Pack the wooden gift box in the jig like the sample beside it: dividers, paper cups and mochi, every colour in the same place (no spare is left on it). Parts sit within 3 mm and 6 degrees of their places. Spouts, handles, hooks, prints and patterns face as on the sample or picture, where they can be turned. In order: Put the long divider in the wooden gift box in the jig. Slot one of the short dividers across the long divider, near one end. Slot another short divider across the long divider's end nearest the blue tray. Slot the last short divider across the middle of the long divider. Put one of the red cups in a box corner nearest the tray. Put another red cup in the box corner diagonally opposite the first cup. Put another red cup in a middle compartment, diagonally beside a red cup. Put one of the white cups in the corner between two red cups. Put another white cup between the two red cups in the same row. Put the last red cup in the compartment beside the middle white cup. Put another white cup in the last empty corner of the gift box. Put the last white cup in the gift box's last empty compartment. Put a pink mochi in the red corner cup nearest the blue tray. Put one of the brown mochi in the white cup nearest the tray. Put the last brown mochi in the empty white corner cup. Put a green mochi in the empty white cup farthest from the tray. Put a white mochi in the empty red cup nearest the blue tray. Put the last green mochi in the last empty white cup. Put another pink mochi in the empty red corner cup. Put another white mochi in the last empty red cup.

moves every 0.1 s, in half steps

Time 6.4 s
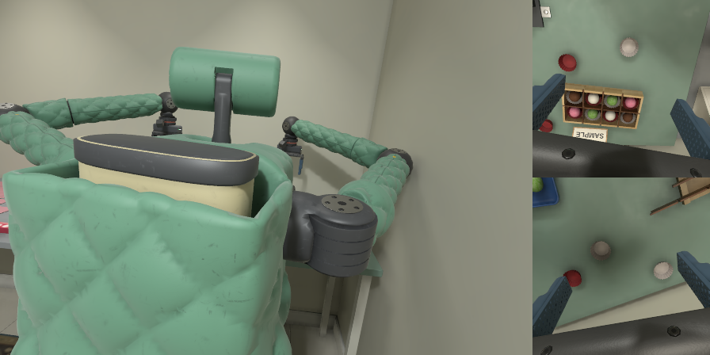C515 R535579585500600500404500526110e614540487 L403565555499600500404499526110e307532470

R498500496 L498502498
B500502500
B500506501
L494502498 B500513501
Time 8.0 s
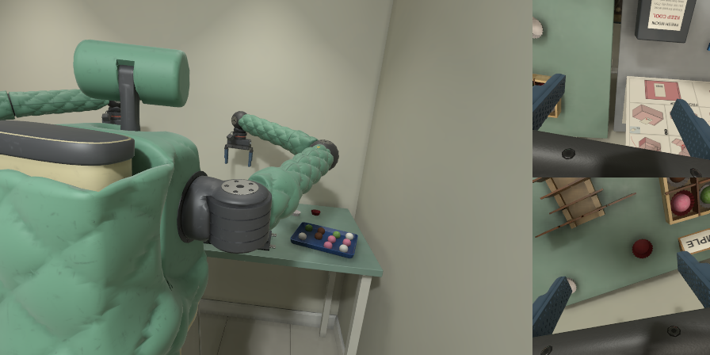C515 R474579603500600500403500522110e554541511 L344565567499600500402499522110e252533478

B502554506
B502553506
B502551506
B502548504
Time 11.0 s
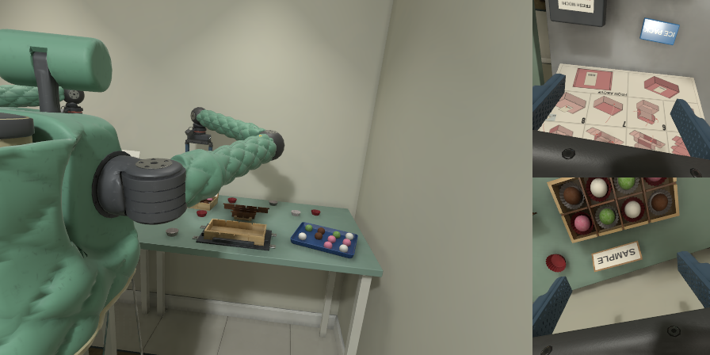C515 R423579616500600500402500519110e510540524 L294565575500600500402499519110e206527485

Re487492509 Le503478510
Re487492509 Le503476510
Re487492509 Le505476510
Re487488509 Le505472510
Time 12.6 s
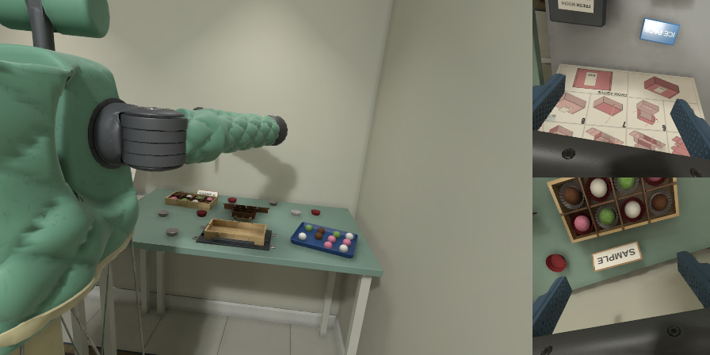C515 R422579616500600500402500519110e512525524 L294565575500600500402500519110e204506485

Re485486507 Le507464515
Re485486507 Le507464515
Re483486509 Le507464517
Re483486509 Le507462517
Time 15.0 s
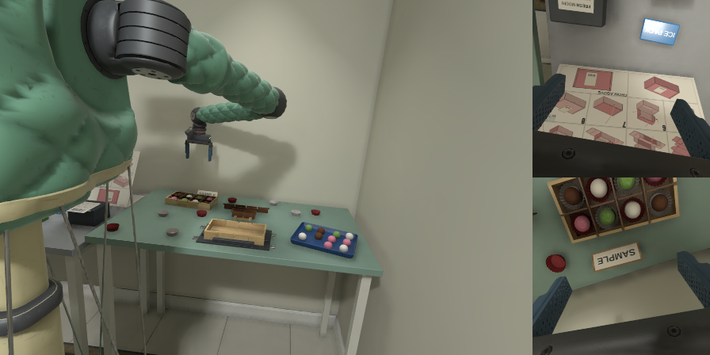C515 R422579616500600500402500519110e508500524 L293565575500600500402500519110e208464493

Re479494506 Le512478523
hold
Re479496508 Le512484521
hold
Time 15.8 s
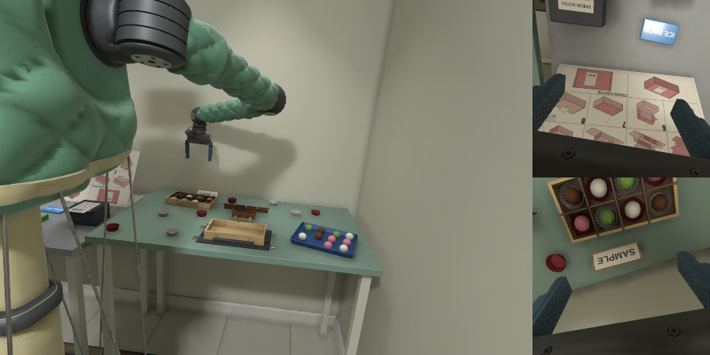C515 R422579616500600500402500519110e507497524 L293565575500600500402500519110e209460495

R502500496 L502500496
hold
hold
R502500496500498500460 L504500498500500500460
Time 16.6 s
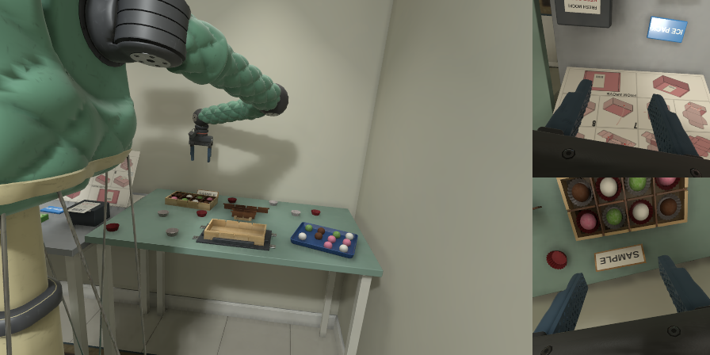C515 R427581614500600500400500508070e511498522 L300567576500600500403500525049e212462501

R550532478500462500460 L606536504500530500467e558534587
R552534474500460500460 L610538504500532500500
R548530476500460500460 L612538505500532500500
R548530476500462500460 L608536504502532500500e583512593
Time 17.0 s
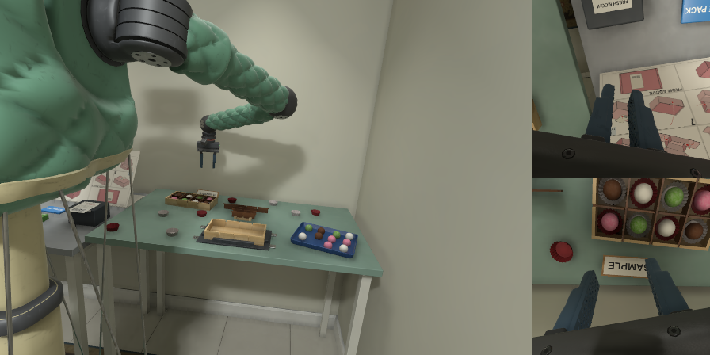C515 R436588610500600500401500483049e518500517 L320574577499600500410500544016e224468518

R548528476500462500477 L608538502502532500500e589512591
R550530474500462500500 L608536502500532500500e595514590
R550530476500462502500 L610536503500532498500e598516586
R550530476500462502500e506510494 L610536505500532498500e600520578
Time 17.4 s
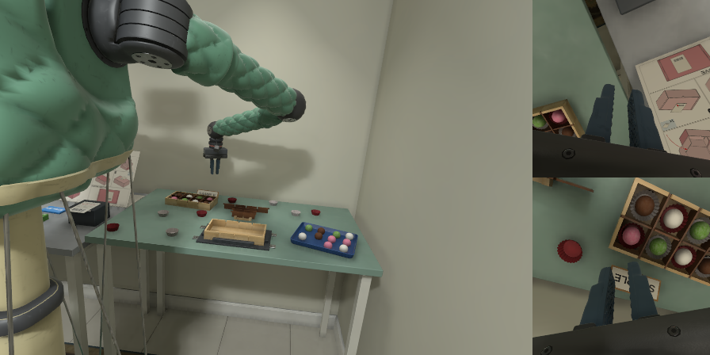C515 R447594605500600500411500454015e525501512 L345583579500600500424500565016e242470535

R550534474500462500500 L610540503500532500500e607526575
R548528476502462500500 L610538507500532500500e607524569
R548532476500462500500 L608538504502532500500e606530560
R550530476500462500500 L610538505502532498500e608534555
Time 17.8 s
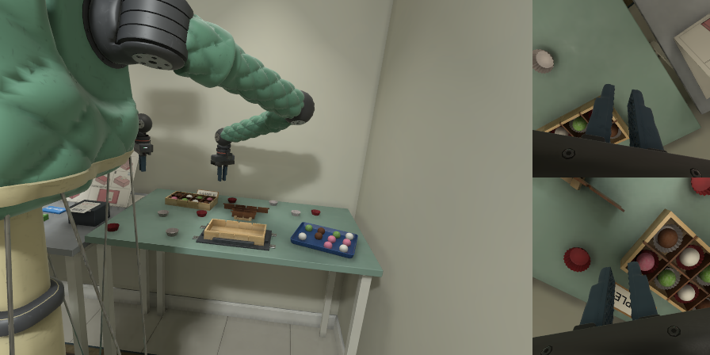C515 R456600601500600500426500433015e531502506 L365590580499600500440500580016e263475548

R548528478500462500500 L608536504500530498500e609530549
R550530476500462500500 L610538505500532500500e613534545
R548532476500462500500 L608538502500532500500e615538539
R550530476500462500500 L608538504500532500500e616538533
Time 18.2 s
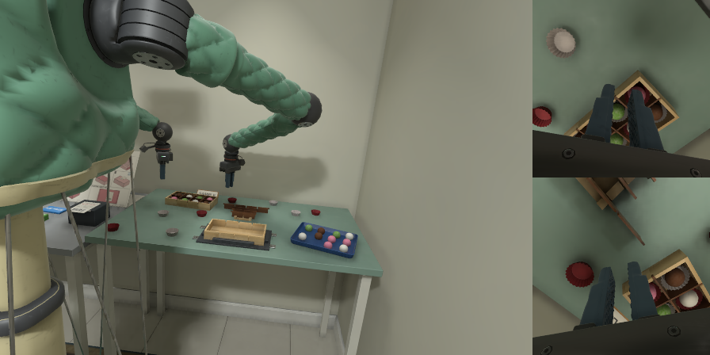C515 R467607596500600500450499414015e536503501 L391599582500600500462500592016e284481557

R548530476500462500500 L610538507502532498500e616540527
R546532475500462500500 L610540505502532498500e615542521
R546530475502462500500 L606536506502532500500e615540515
R544530477500462500500 L604538504500532500500e614544509
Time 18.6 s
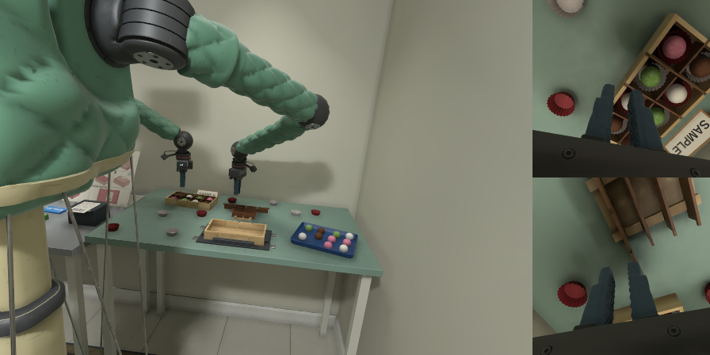C515 R478614591499600500476500403015e542504496 L414607583500600500485500599016e307488562

R537524483500470498500 L600536504500530498500e612540505
R525516486500478498500 L594534503500528498500e602544498
R511508491500488500500 L572524504502522498500e585538497
L544516501502514500500
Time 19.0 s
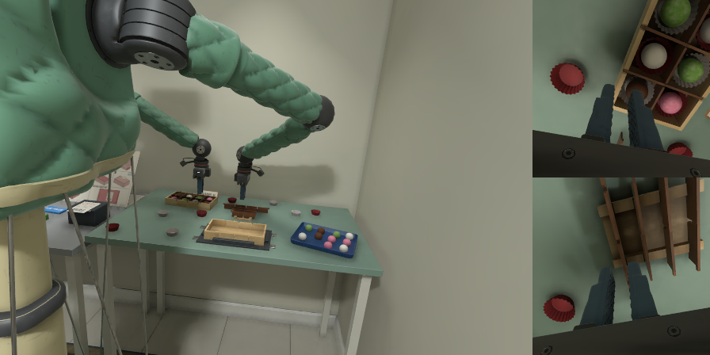C515 R484618589500600500493500400015e544504493 L434614584500600500504500600016e326494562

R496500498 L518508499
L504502498
hold
hold
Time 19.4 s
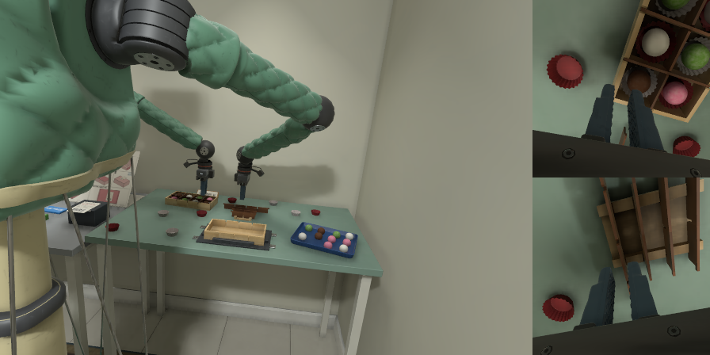C515 R484618589499600499493499400015e544505493 L437615585500600500507500600016e330495562

hold
hold
L496500498
R496500498 L494500498
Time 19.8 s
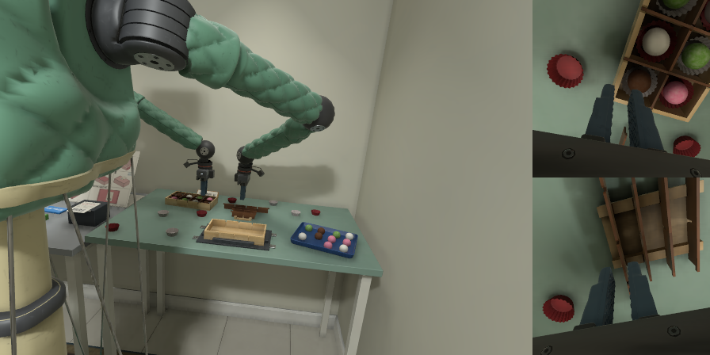C515 R484618588499600499493499400015e544505493 L437615584500600500507500600016e330496562

hold
hold
hold
R492520495502500498500
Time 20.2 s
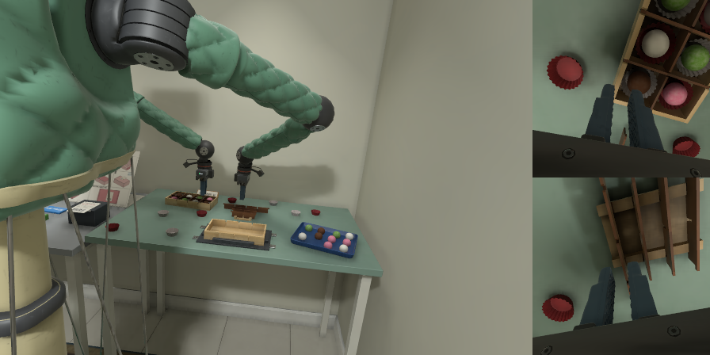C515 R484618588499600499493499400015e544505493 L436615584500600500507500600016e329495562

R486540495
R488550495 L498502498
R494544500
R498530500
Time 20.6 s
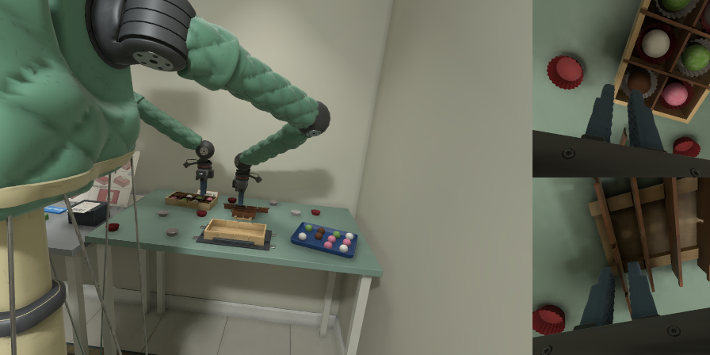C515 R482627588500600500493500400015e541510494 L436615584500600500507500600016e329496562

R498518498
Re485506511
hold
hold
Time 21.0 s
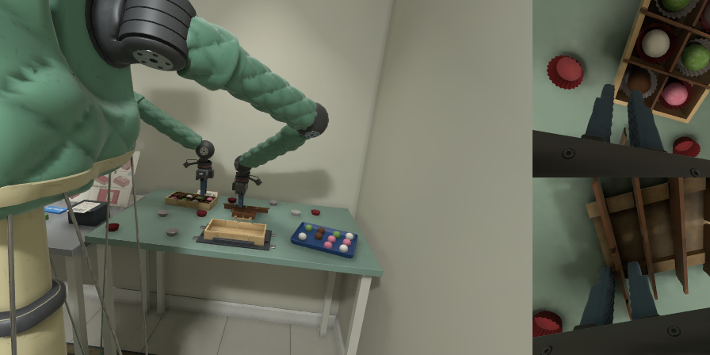C515 R482629588500600500493500400015e540510494 L436615584500600500507500600016e329495562

R498502498500498500484
hold
hold
hold
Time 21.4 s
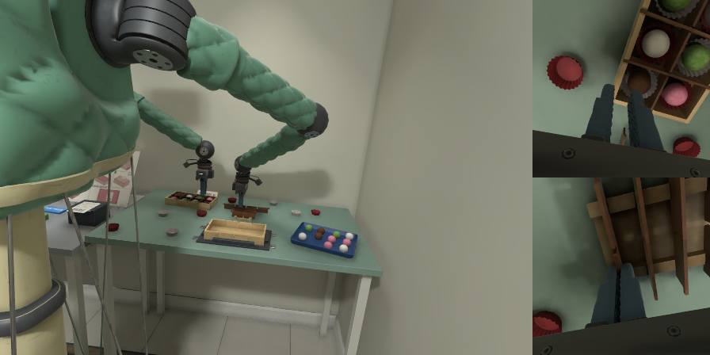C515 R482629588500600500493500400002e540511494 L436615584500600500507500600016e329495562

hold
hold
R496476498
R496450494
R496434472
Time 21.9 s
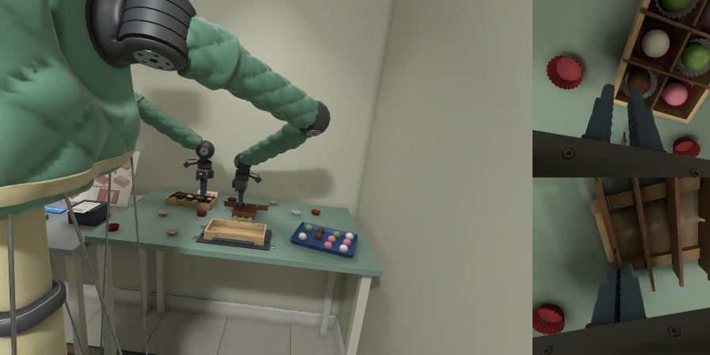C515 R482624588500600501494501400002e542508493 L436615585500600500507500600016e329495562

R494436443e534466475
R492458417e537474467
R490486397500500502500e540486455 L500500498
R491502387 L510502497
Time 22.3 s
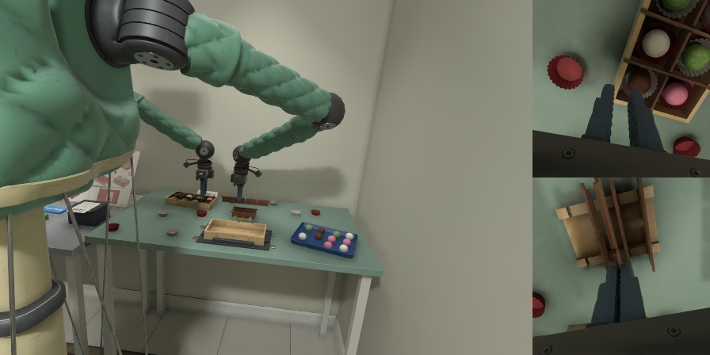C515 R481615572500600501493501400002e552502484 L437615584500600500507500600016e329495562

R491504387500500504500 L528504496
R489506387 L557506494
R489506385e530500448 L579508492e585526489
R489504385498500502500e530496450 L595508489e602528482
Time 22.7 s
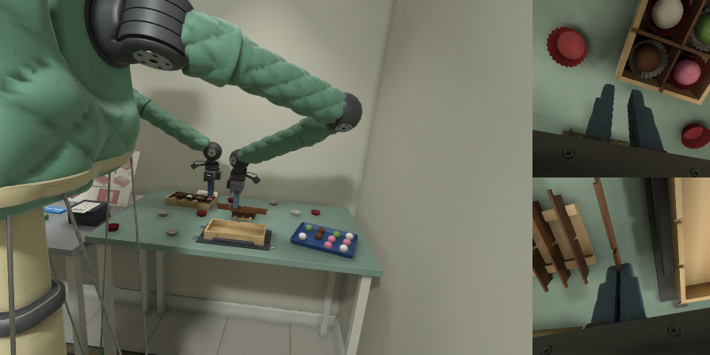C515 R479616552498600501493501400002e561502470 L445616584500600500507500600016e340499561

R491502389500500504500e528496448 L599508490e604532476
R490504391 L601510488e607536470
R488502397500500502500 L599508490e609534466
R490502423 L593508491e605534460
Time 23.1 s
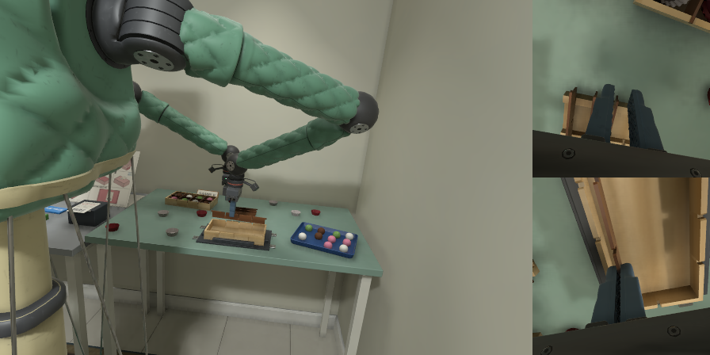C515 R477616526496600502493501400002e567501458 L469618582499600500507500600016e360503556

R492502449 L589508491e602536456
R496502476 L569508493e583530460
R497502490 L542506495e558522470
L516500497
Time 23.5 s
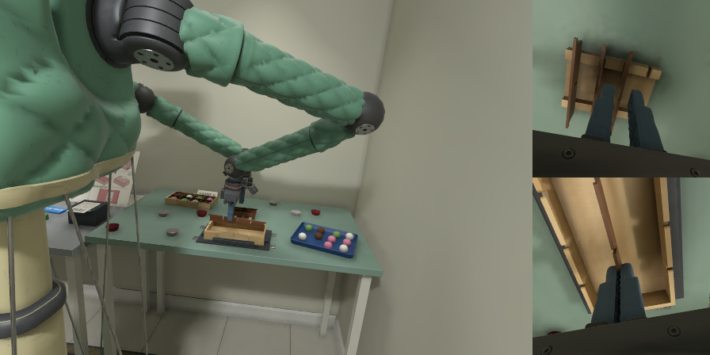C515 R477617519496600501493501400002e568501455 L484619580499600500507500600016e374508550

L502498498
hold
hold
R498512500500502502500 L498518500500500498500
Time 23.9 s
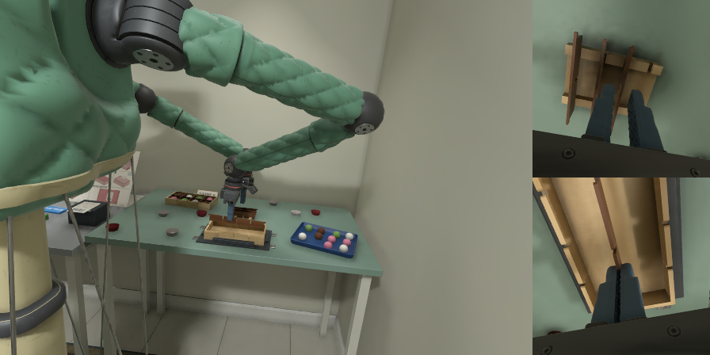C515 R477617520496600501493501400002e568501455 L485619580500600500507500600016e375508550

R498524500 L498536502
R498526500 L496544502
R498522500 L496538500
R502514498500500500500 L496526498
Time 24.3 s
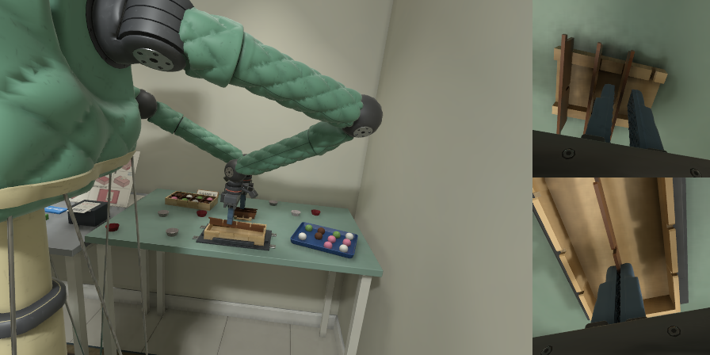C515 R477621520495600501492500400002e567503455 L485627581500600500507500600016e376514547

R506508496 L496514498500500500484
R504506496500500498500 L496506498
R500508498498500494500
R496510500499500492500 L498500498
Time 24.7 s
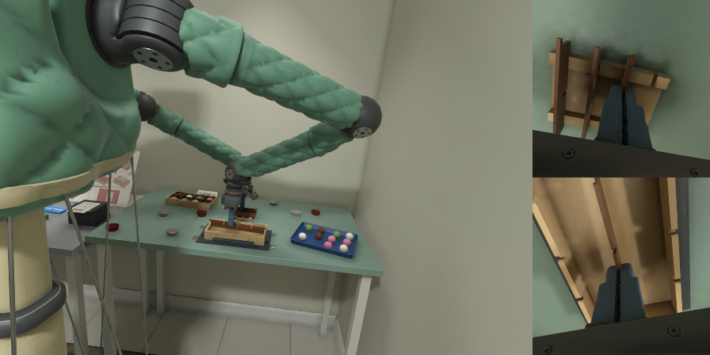C515 R478623520496600500493500400002e567504456 L485629581500600500507500600002e377515546

R494512500499500492500
R494518498
R496520498
R498520498
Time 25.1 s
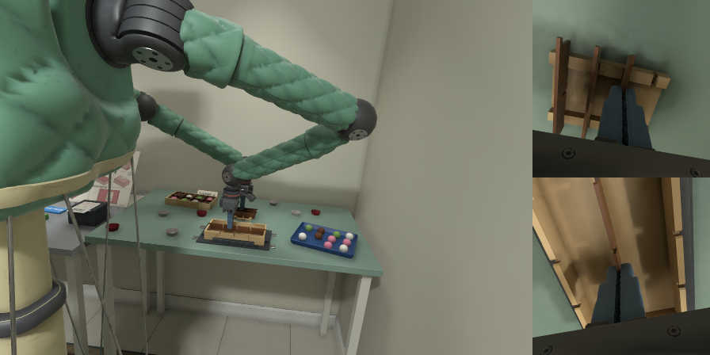C515 R477626520500600500493500400002e565506458 L485629581500600500507500600002e377515546

R498518498
R496512498
hold
hold
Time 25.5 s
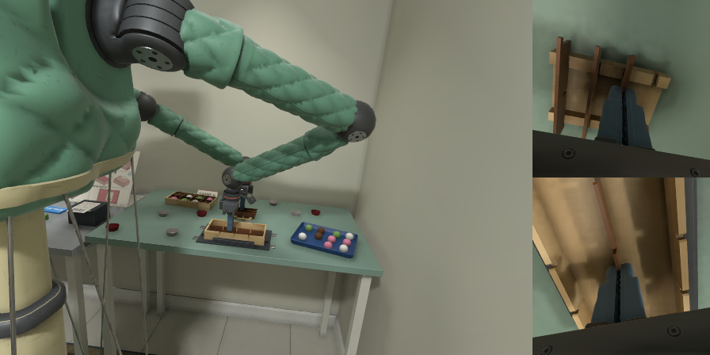C515 R477628520500600500492500400002e565507459 L485629581500600500507500600002e377515546

R496506498500500500514
hold
hold
hold
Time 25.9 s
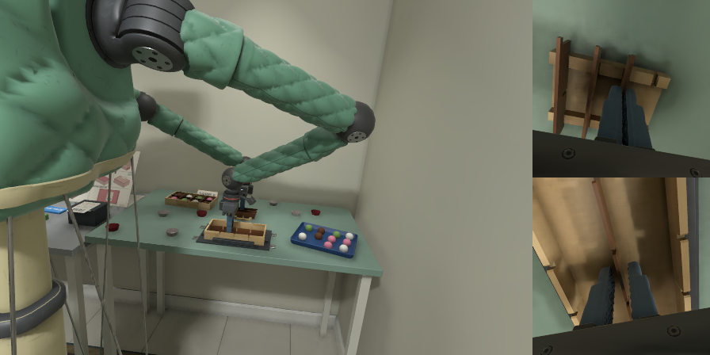C515 R477629520500600500492500400016e565508459 L485629581500600500507500600002e377515546

L496486498
L496464498e508480503
R498484498 L491442491500494498500e495464516
R498458498 L482432479502484498500e478456524
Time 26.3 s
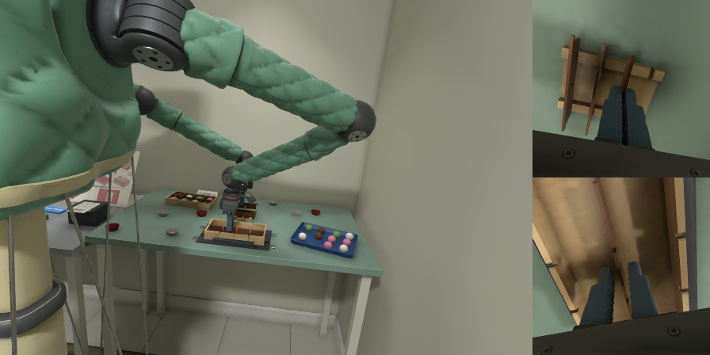C515 R477626520500600500493500400016e565507459 L484621580501600500504500600002e374509549

R515446509 L471448462502476498500e468466524
R548452530 L462472451500468498500e464478519
R577470546 L456494446500462498500
R590488555 L456500446500460498500
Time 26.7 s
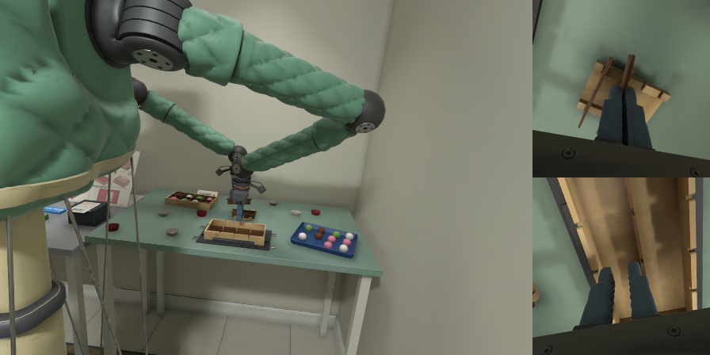C515 R489618527500600500492500400016e569500454 L476615570502600502480498598002e364502555

R594500561e506478496 L456502444500462498500
R591502565e501480508 L458502447502462498500
R576502578 L460500447502462498500
R547502592 L466500447500462498500
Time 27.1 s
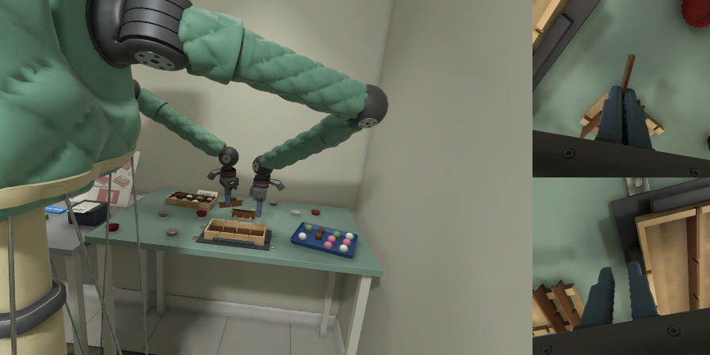C515 R506618542499600500493500400016e570496454 L468615559503600504453498588002e356500558

R510504603 L468502445500462498500e490506501
R470504602 L476502444502462498500
R442504596 L482502444502462498500
R431506587e440524596 L486504443502462498500
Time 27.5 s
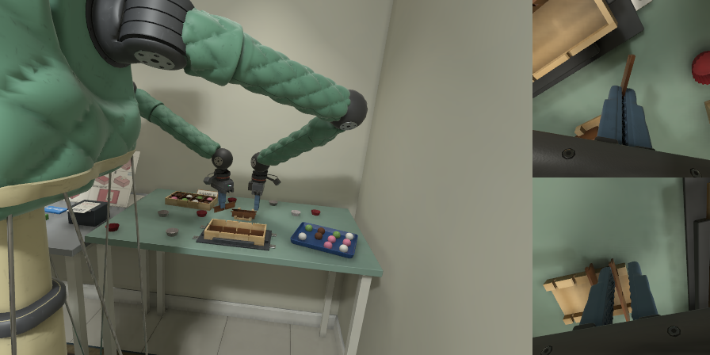C515 R500619563499600499492499400016e562500469 L464616548503600506431498572002e352501558

R434504571e445518582 L493502441502460498500
R452502548 L499502442502462498500
R474500526 L505502440500462498500e519520491
R489500509 L511504439500462498500
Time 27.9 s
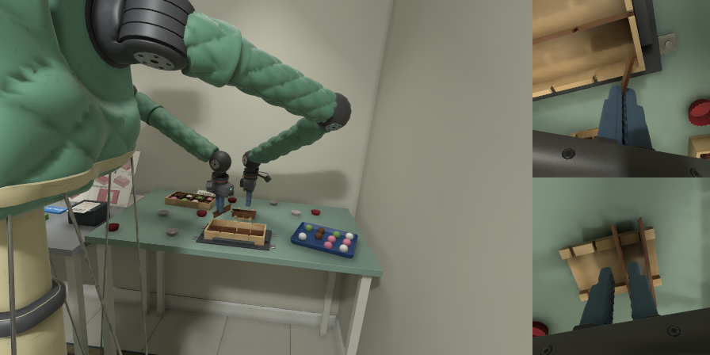C515 R492620573500600500492500400016e554502481 L464616536503600508413498550002e353504557

L513504441502462498500
L515504441502462498500
L514504443502462498500
L512506443502462498500e527528484
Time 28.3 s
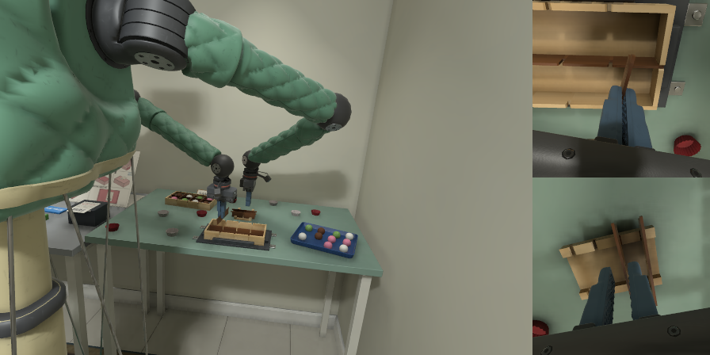C515 R492620573499600500492500400016e553502481 L468617524501600510403499524002e357510555

L510504451502466498500e525522486
L509504457502472498500
L506502472500482498500
hold
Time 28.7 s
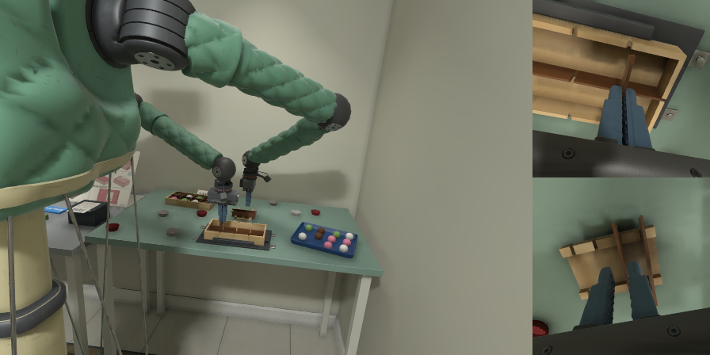C515 R492620573499600500492500400016e553502482 L470617517501599511400500507002e361514552

hold
hold
R498516496 L498512498
R498534494 L500522496
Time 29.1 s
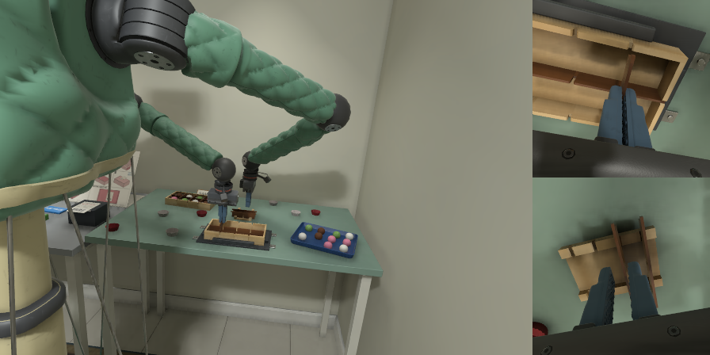C515 R492622573499600500492500400016e553503482 L470619517501599510400500507002e361515552

R498542494500500498500 L500526496
R500536498 L500520498
R498524500 L498514494
R498514498502500500484 L497508492
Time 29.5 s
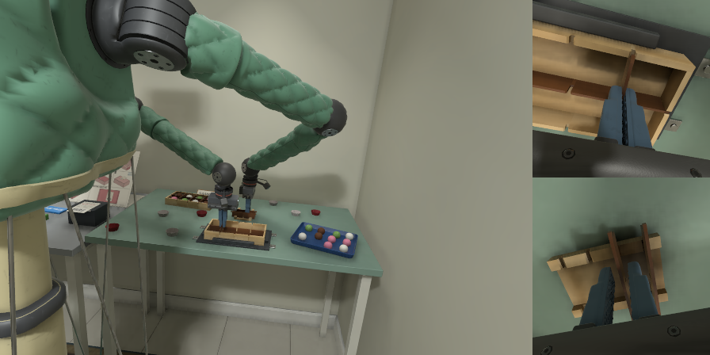C515 R492628573500600500492500400016e551507483 L470622516501599510400500507002e362518551

R496506498 L497506492496498500500
L496508496490498499500e498506498
L498510498486500501500
L498512498484502501500
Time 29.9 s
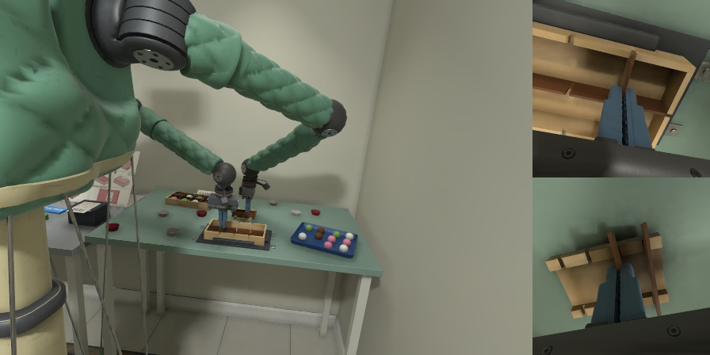C515 R492629573500600501493501400002e551507482 L470623516500600504400500506002e361519551

L498516500488500501500
L496522500492500499500
L498526500494500500500
L498534500492500499500
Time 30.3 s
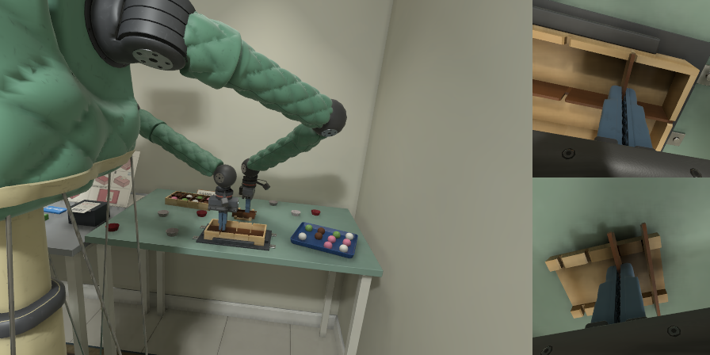C515 R492629573500600501493501400002e551507482 L470626516500600499400500506002e359522550

L498526500
L498512500498500500500
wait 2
L498510500500500500514
hold
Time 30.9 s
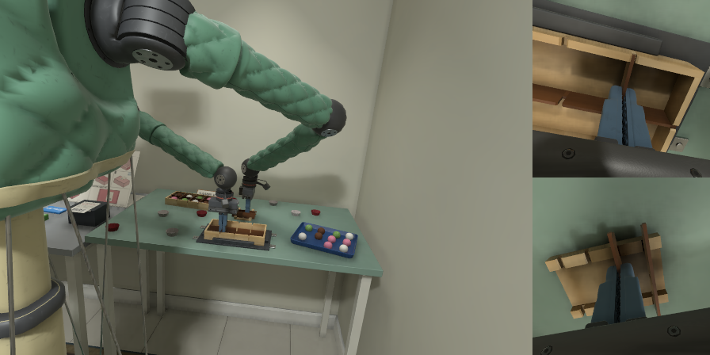C515 R492629573500600501492501400002e551507482 L470628516500600496400500507002e359523549

hold
hold
R498488498 L496484498
R498464496 L496456498e501472512
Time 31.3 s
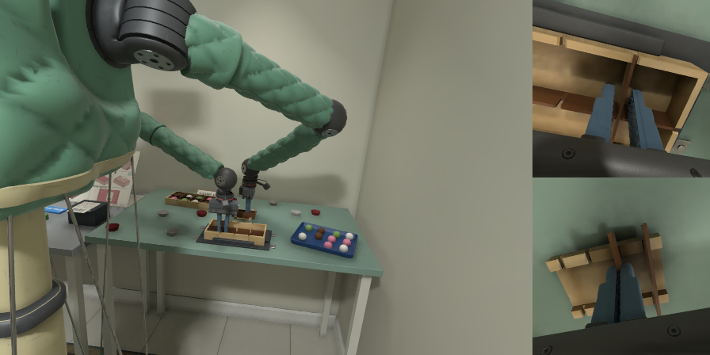C515 R492629573500600500492500400002e551507482 L470629517500600496400500506016e359524549

R503442490500506500500e512470497 L494442506500506500500
R512434477500514500500 L488450519500518500500
R523446466500524500500 L486468531500528500500
R530474454502532502500 L483486537500534498500
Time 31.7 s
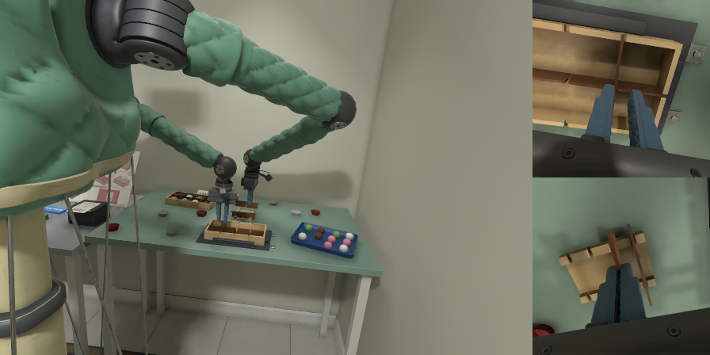C515 R494616569500600501483501401002e557500477 L469618520499600496402500517016e357516553

R532492448502538502500 L481496543502538498500
R532502446502538502500 L479502542502540498500e491478509
R530500448502538502500 L481502543502540500500
R532502446502538502500 L481500543500538500500
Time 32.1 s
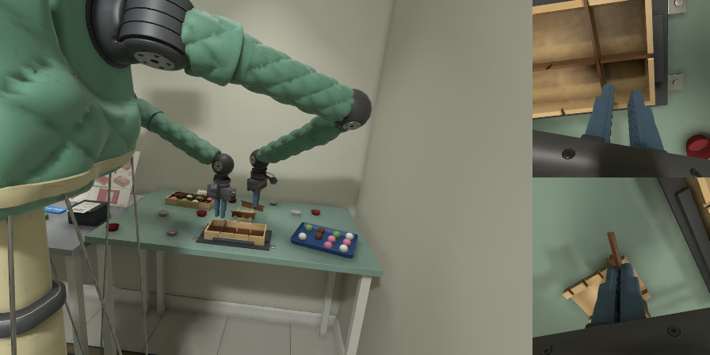C515 R502615558499600503457502410002e564499465 L465618529499600497410501544016e353510555

R526500448502538502500 L485500541500538498500
R522500448502538502500e517496463 L489500541500538498500
R516502447502538502500 L495502542502538500500
R512502449502538502500 L501502540502538500500e514486501
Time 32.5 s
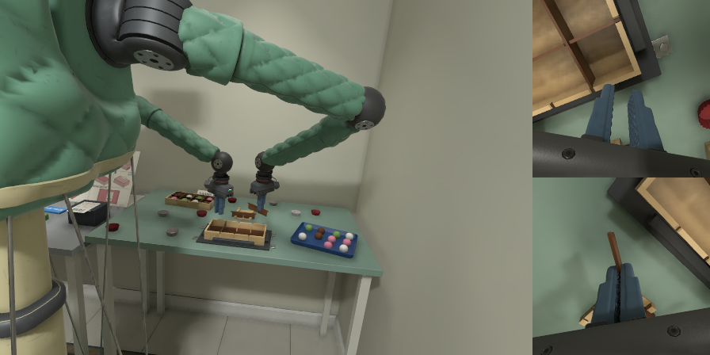C515 R507615548498600505434502425002e569498454 L463618538499600498426501567016e351508557

R506504450502538502500 L507502539502538498500e520490500
R502502450502538500500 L511502541500538498500e520494498
R496502450502538500500 L517502539500538498500
R490502449502538502500 L523502540502538498500
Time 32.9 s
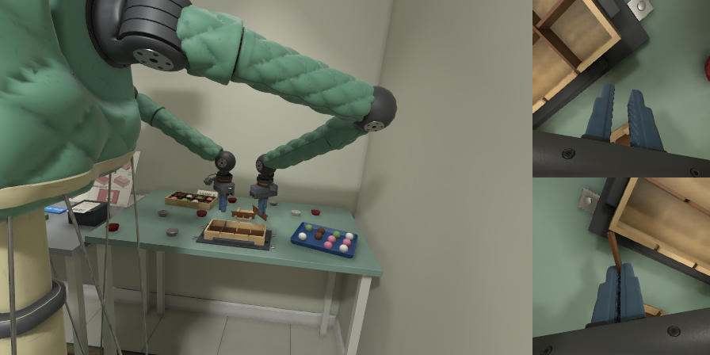C515 R508616537499600507416503446002e572498445 L466618547500600498447501585016e354505557

R486504451502538502500 L529502536502538498500
R482504452502538502500 L533502537502538500500
R478504450502538502500 L537502539502538500500
R476504450502538502500 L537504537500538498500e551508484
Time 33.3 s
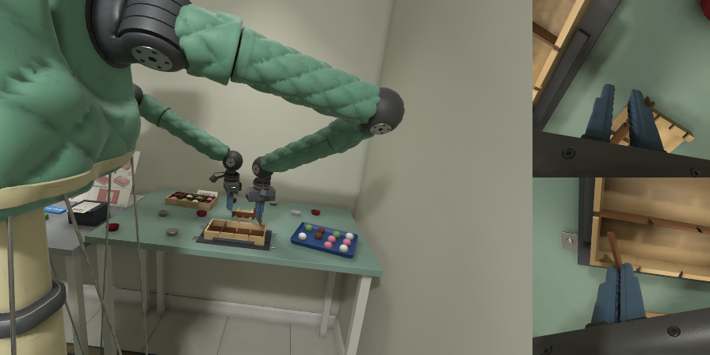C515 R505616528499600508404502472002e574499438 L473619555499600499473501596016e361506555

R472504450502538502500 L537504537500538498500
R474504452502538502500 L537502537502538498500
R477504456502534502500e501504490 L534502533502534498500
R481504464502528500500 L528502526502528498500
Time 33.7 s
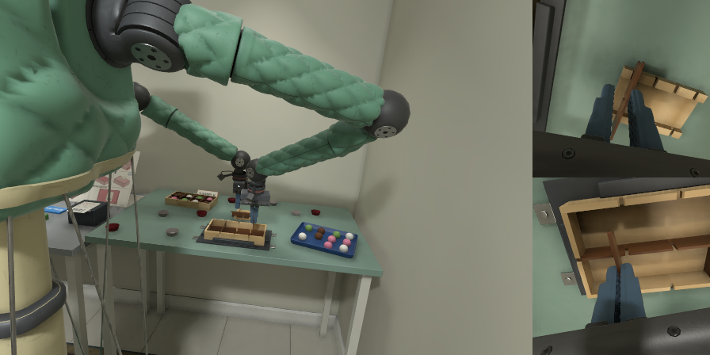C515 R500617518500600510400500498002e575500433 L481619563500600499499501600016e368507552

R486502479500518500500 L517502515502518498500
R491502487
hold
hold
